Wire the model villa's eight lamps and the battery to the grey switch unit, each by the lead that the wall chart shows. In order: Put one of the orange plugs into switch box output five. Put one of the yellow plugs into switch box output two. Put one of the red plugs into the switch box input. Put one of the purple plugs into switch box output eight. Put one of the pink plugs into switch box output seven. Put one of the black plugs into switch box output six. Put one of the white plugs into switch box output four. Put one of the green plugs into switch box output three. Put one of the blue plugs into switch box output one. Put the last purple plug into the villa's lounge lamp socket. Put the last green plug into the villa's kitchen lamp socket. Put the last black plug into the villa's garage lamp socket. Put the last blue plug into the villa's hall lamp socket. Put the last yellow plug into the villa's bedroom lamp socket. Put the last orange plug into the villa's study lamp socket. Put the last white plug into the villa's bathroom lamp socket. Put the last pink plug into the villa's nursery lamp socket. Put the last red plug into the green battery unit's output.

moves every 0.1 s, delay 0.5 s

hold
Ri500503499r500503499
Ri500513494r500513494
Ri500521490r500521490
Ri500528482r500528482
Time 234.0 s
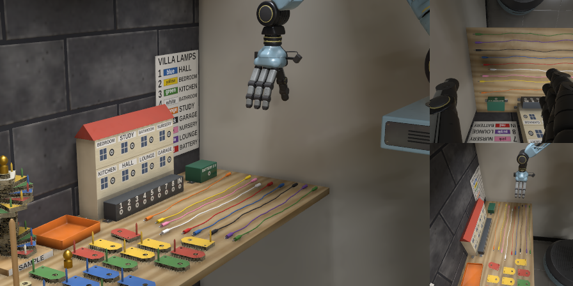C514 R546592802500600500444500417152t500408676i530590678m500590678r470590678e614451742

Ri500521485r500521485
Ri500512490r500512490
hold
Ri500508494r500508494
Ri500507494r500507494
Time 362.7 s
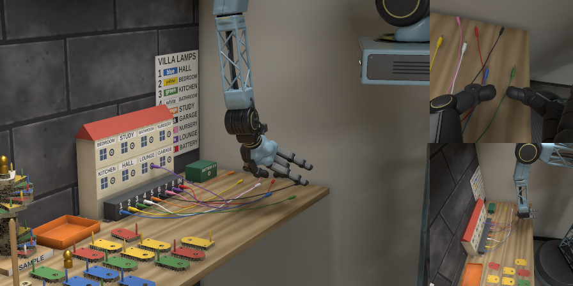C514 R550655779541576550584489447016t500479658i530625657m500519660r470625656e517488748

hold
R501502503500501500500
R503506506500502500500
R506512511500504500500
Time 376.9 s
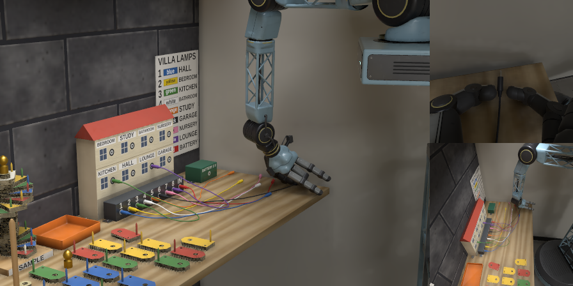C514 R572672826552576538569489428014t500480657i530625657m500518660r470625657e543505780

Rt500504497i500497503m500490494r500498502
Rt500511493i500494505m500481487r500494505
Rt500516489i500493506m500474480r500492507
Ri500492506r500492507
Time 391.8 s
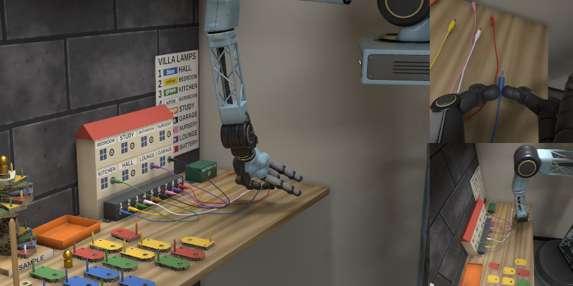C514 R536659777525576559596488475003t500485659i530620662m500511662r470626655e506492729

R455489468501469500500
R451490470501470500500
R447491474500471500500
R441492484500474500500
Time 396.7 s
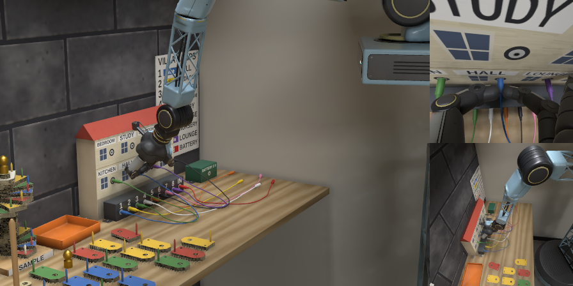C514 R439646769454576546558486580002t500485658i530619662m500511662r470626655e501485709

R539477506503512504500t500494500i500505496m500507499r500499501e502478485
R548483518505520506500t500496500
R549491529507525506500m500503499
R550498536507528505500t500500499i500505496r500499501
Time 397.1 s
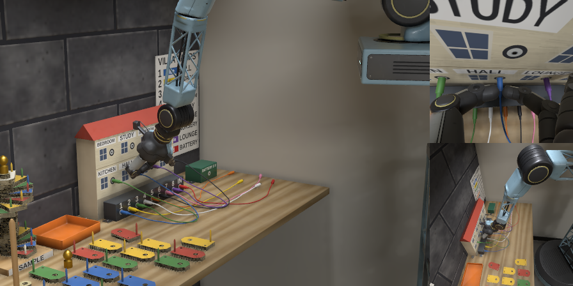C514 R440644769454576546558486580005t500484658i530618662m500512662r470626655e501482708

R549499538507529504500
R548499537505529502500
R545500535503529500500
R543501535501528500500
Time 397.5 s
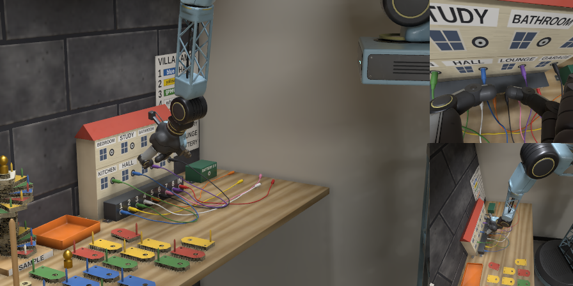C514 R456637773459571558573487567016t500479658i530621661m500518661r470626656e501478703

R542502535501527500500
R542508535499527500500
R543516536497527499500
R541525535495527500500
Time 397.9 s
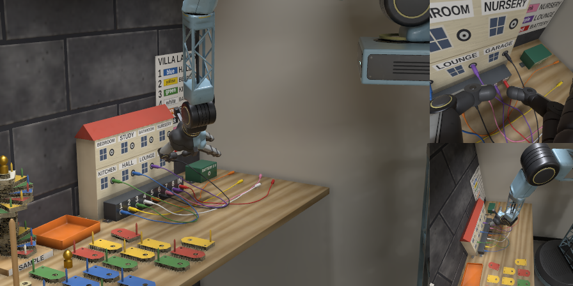C514 R475636788481565574593488534017t500479658i530624657m500519660r470625657e500483700

R539533533493525501500
R536538530492523502500
R533539528492521503500
R530535526493519503500
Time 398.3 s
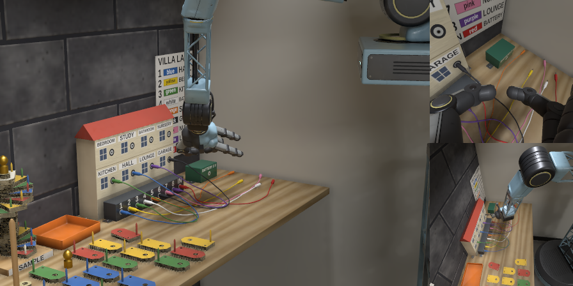C514 R493638802509565576599489498017t500479658i530624657m500519660r470625657e501487711

R522525519495514503500
R514515511497508502500
R505506504
R502502501499501501500
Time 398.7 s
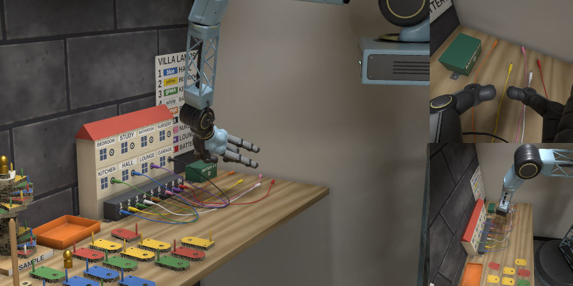C514 R508651815532571562593488466017t500479658i530625657m500519660r470625657e510496739

hold
R500500500500500500500
hold
hold
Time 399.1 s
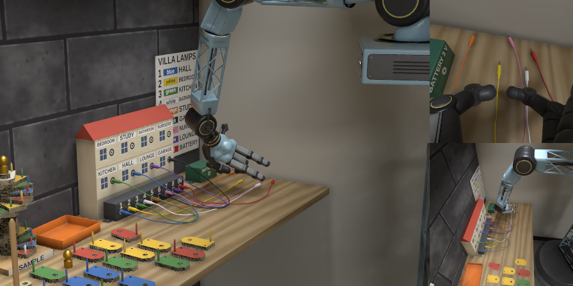C514 R516661821540576552586488451017t500479658i530625657m500519660r470625657e517502751

R502501502
R504504506
R506510511
R508514515
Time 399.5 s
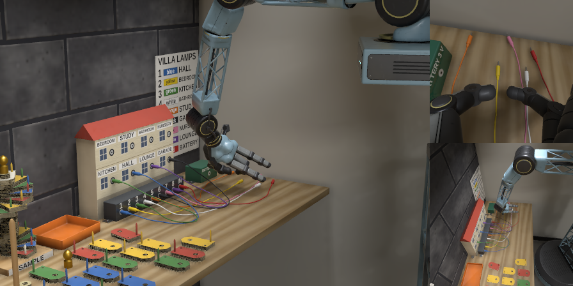C514 R516661822540576551586488450017t500479658i530625657m500519660r470625657e517502751

R509518517
R510519517
R507517513
R504514507
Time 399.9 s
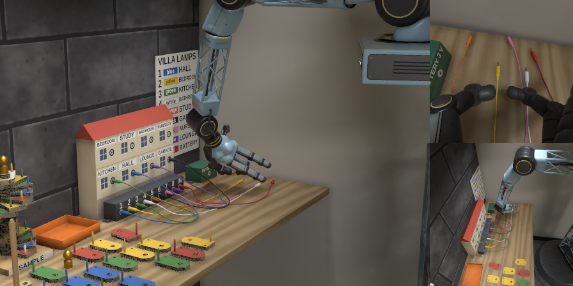C514 R517662823540576551586488450017t500479658i530625657m500519660r470625657e518504753

R502508503
hold
Rt500500501
R500501500500501500500
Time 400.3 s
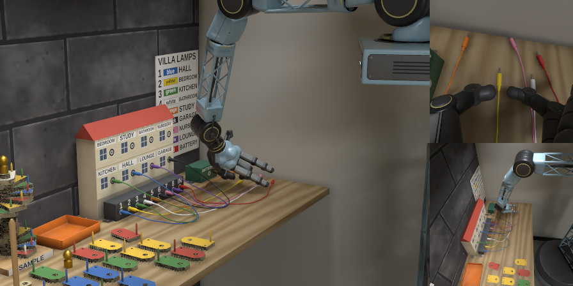C514 R521669830540576551586488450017t500479658i530625657m500519660r470625657e521512757

hold
hold
Rt500501501m500497500
Rt500504501m500495500
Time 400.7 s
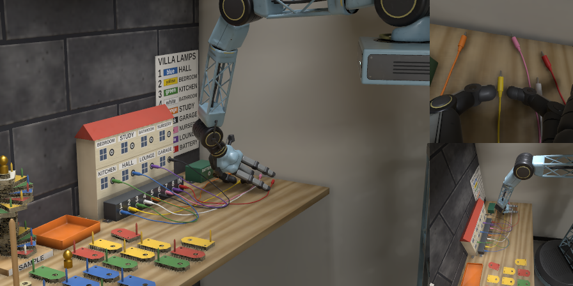C514 R521672831540576551586488450016t500479657i530625657m500519660r470625657e521513758

Rm500495500
Rt500504501m500494500
R501501499t500503501m500494500
Rt500503501m500494500
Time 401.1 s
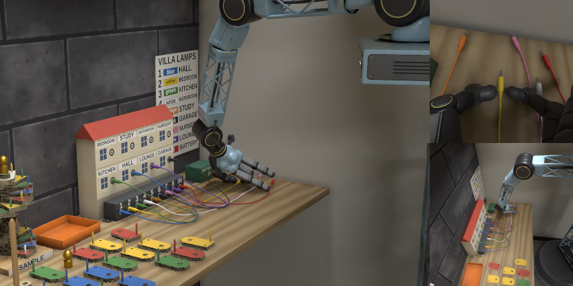C514 R521672831540576551586489450015t500480657i530625657m500519660r470625657e522514758

Rt500500501m500494499
Rt500504497i500498501m500492495r500498502
Rt500510493i500495504m500482488r500495505
Rt500517489i500493506m500473480r500493506
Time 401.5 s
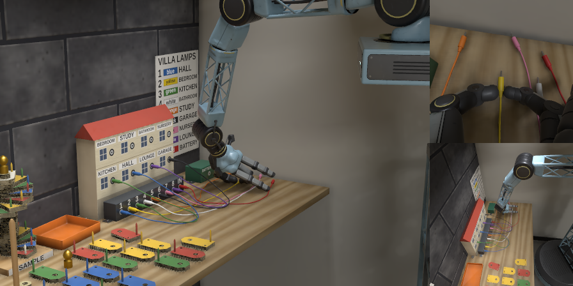C514 R521672831540576551586489450004t500484658i530625657m500512661r470625657e522514758

Rt500518489i500492506m500472480r500492507
Ri500492506r500492506
Ri500492506r500492506
Ri500492505m500472479r500492506
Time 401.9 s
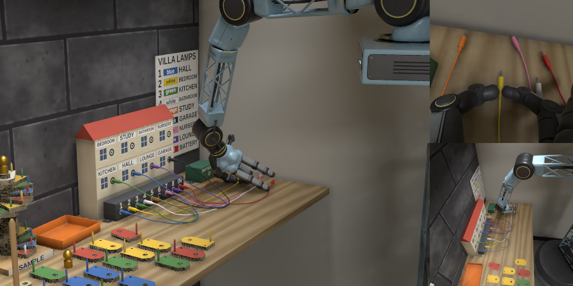C514 R521672831540576551586489450003t500484658i530622659m500511661r470624658e522514758

Rt500518488i500492505r500492506
Ri500504497r500503497
Ri500515489r500511490
Rr500514487
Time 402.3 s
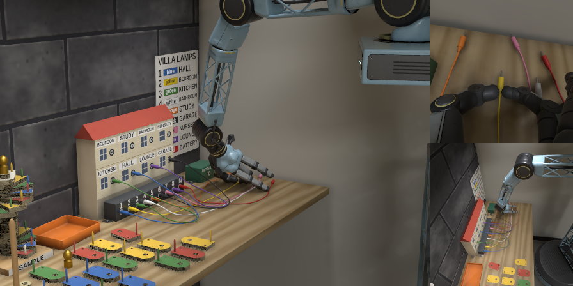C514 R521672831541576550585488450003t500484659i530613666m500510661r470620661e522513758

Ri500512490
Ri500507494r500501499
Rr500496504
Rr500495505
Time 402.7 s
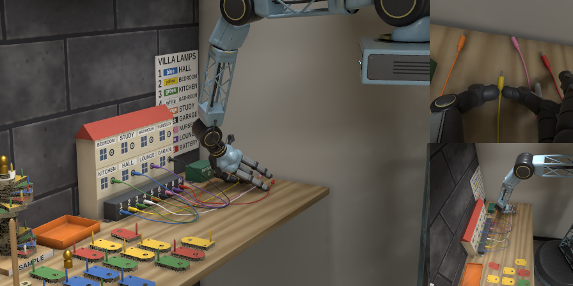C514 R521672831541576550585488450003t500485658i530613666m500511661r470622659e522514759

hold
hold
hold
R499495497
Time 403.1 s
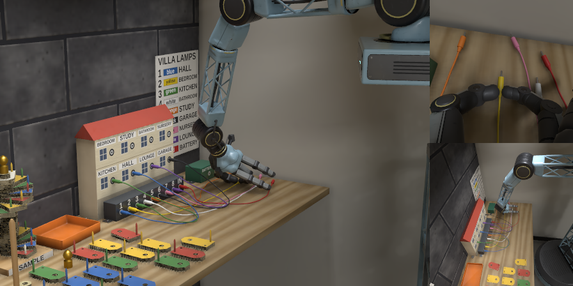C514 R521672831540576551586488450003t500485658i530626656m500511661r470629653e522513758

R498488491500498500500
R500479477500493500500
R504475462500488500500
R507478455500486500500e471468453
R509485455500485499500e472479449
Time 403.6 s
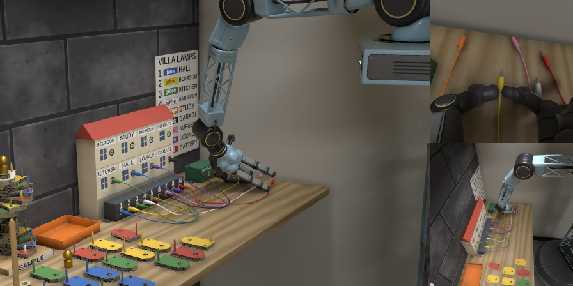C514 R521672831540576551586488450003t500484659i530627655m500511661r470624657e522513758

R510491459500485499500e473489445
R509492462500486499500e476495446
R509492464500488499500e483496457
R509493466500488499500e492491476
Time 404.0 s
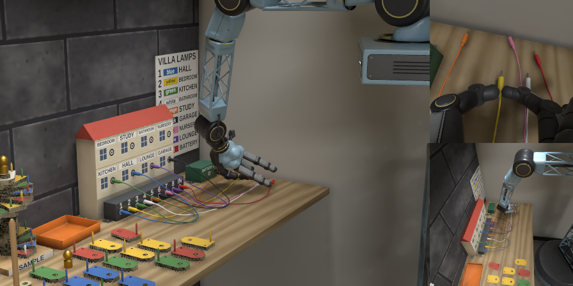C514 R522664821534576555591489460003t500484659i530627655m500510661r470624658e513501744

R509493465500487499500e503483503
R507491455500483499500e507479512
R504487446500480500500e503480501
R500486439500477500500
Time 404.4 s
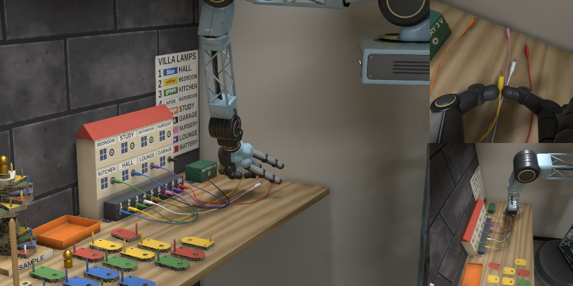C514 R525660805522576561597488479003t500484659i530627655m500510661r470624658e503497724

R495485438500476500500
R489485439500476500500
R484485441500477500500e491493462
R477484442500477500500e491490456
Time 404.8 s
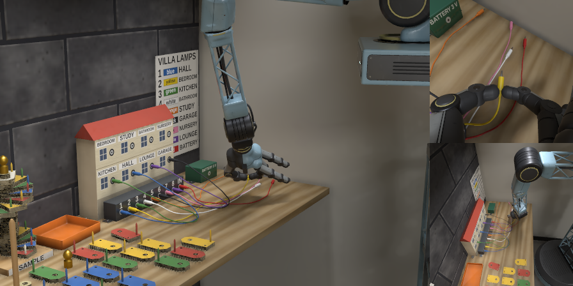C514 R529656789510576564599487500003t500484659i530627655m500510661r470624658e504490724

R472484445501478500500
R465483449501479500500
R460483455500480500500
R452482463500481500500
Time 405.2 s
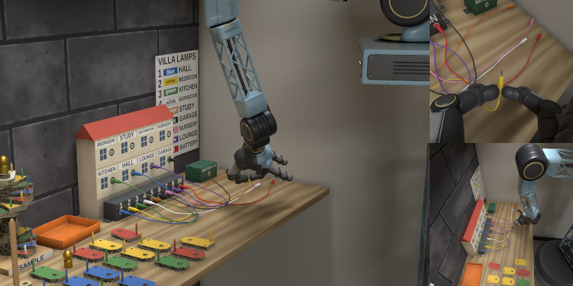C514 R526650764489576564594487532003t500484659i530627655m500510661r470624658e502485712

R446481471500484500500e505472471
R440480481500487500500e507471477
R437480491500489500500e508472485
R436481502500492500500e508476493
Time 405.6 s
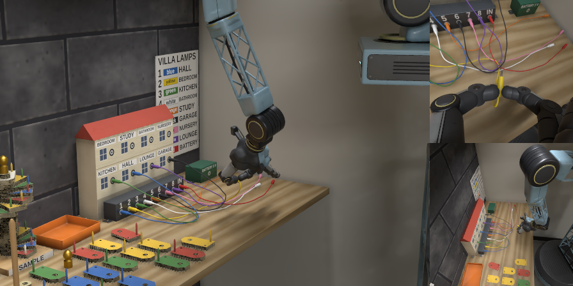C514 R513643742471576558580486558003t500484659i530627655m500510661r470624658e500479695

R436482508499494500500e507480496
R436482513e506485498
R436482516500497501500
R437483517
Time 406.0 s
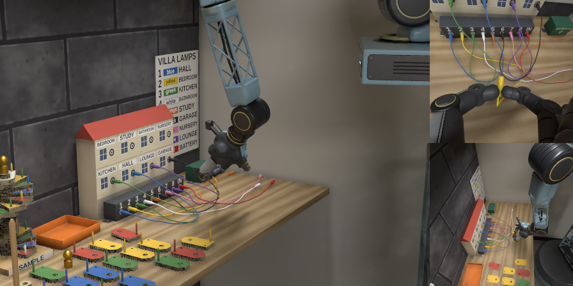C514 R491636731459576551566486574003t500484659i530627655m500510661r470624658e502468686

R438484518500498500500
R441487517500498500500
R448492516e495511494
R463500513e494515496
